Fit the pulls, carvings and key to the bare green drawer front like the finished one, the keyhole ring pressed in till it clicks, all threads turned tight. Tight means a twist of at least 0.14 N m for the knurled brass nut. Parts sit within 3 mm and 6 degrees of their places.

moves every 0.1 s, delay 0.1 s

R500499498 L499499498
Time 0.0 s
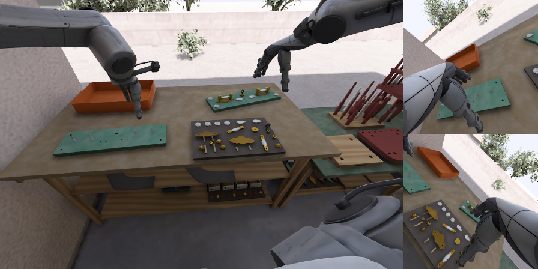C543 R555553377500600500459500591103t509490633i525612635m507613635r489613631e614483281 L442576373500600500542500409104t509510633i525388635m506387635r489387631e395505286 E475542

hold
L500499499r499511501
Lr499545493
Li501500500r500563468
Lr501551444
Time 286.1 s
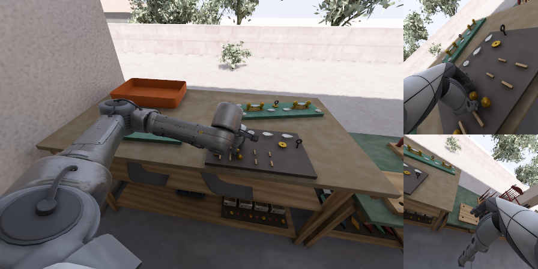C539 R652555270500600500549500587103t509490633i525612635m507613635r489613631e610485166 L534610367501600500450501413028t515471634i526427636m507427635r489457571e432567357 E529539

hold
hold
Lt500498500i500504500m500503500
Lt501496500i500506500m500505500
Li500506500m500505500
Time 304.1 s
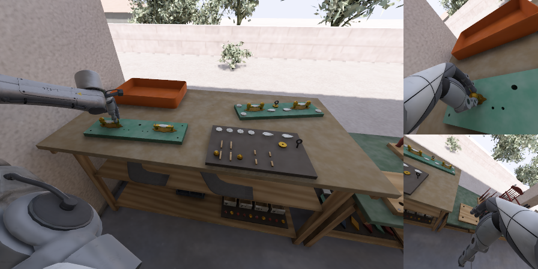C539 R652554270500600500549500587103t509490633i525612635m507613635r489613631e610485167 L397601409499600499519499402012t516464634i525436635m506436635r489454560e372517307 E529539

L499499499500539499500t500486496
L499499499500535499500t500486496
L499499500501531499500t500487496
L499499499500531500500t500487496
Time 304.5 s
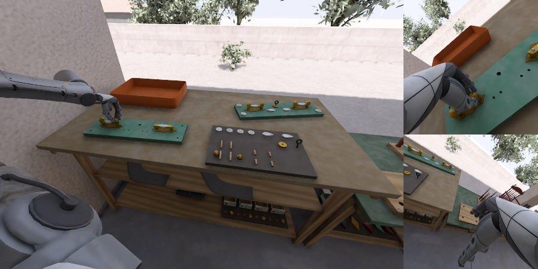C539 R652554270500600500549500587103t509490633i525612635m507613635r489613631e610485166 L396601409500600500467500406012t516464634i526436635m506437635r489454560e372517306 E529539

L499499499500533500500t500486496
L500499500499536499500t500487496i498508498
L501499500499540499500t500487496i498508497
L501499500500546499500t500487496
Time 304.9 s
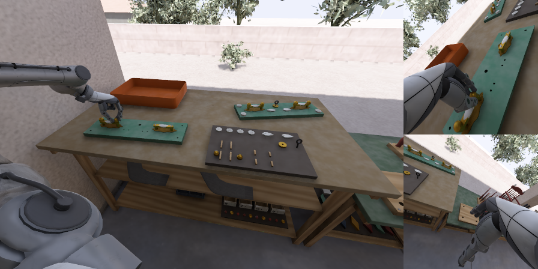C539 R652554270500600500549500587103t509490633i525612635m507613635r489613631e610485166 L396601409499600500424499435012t516464634i525436636m506436635r489454560e374523313 E529539

L501499500500550500500t500487496i499508497
L501499499499552500500t499487496e527533546
L501499499499551500500t499487496
L501498499499544500500t499487496
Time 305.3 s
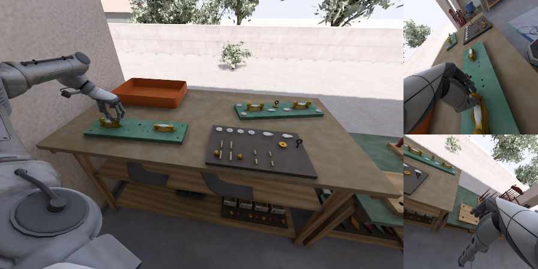C539 R652554270500600500549500587103t509490633i525612635m507613635r489613631e610485166 L396601409500600501400500504012t516464634i526436635m506436635r489454560e383535330 E529539

L501498498499536500500t499487496m500506498
L501499498499526501500t499487496
L501498498499517501500t499487496
L501498498t499487496
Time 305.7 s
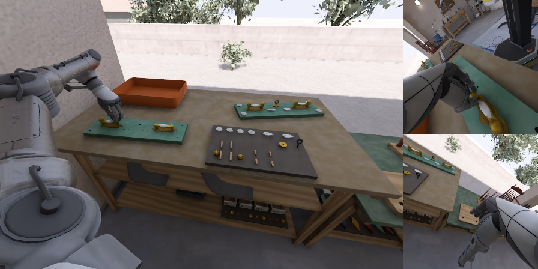C539 R652554270500600500549500587103t509490633i525612635m507613635r489613631e610485166 L396601409501600501410500543012t516464634i526436635m507436635r489454560e394542340 E529539

L501499498499502501500t499489497i498507498m500505498
Lt499489497
Lt499490497i499506498
Lt499489497
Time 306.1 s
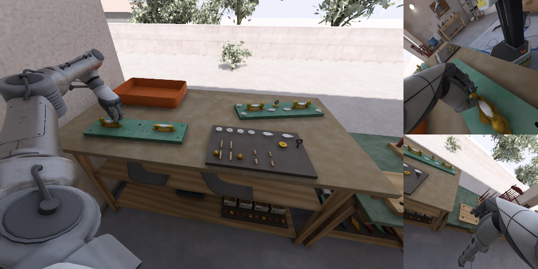C539 R652554270500600500549500587103t509490633i525612635m507613635r489613631e610485166 L396601409500600500411500545012t516464634i526436635m507437635r489454560e395542341 E529539

Lt499490497i499505498m500504498
L500498498500496500500t499496498i499502499m500502499
L500499499500491500500t500501500i499500500m500499500
L500499499500482500500i500499500
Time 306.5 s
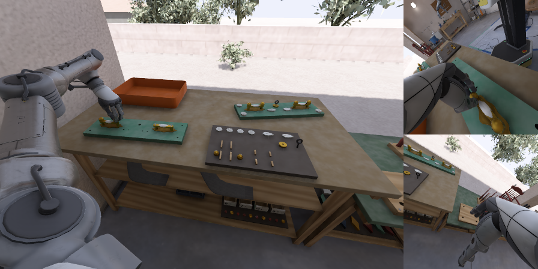C539 R652554270500600500549500587103t509490633i525612635m507613635r489613631e610485166 L396601409500600500408500539014t516465634i526436635m507436635r489454560e393542340 E529539

L500498499500472500500i500499500m500499500
L500498498501462500500t500501500i500499500m500499500e467477466
L500498498501454499500t500502500i500498500m500498500
L500498498501449499500t499504500i500496500m500496500
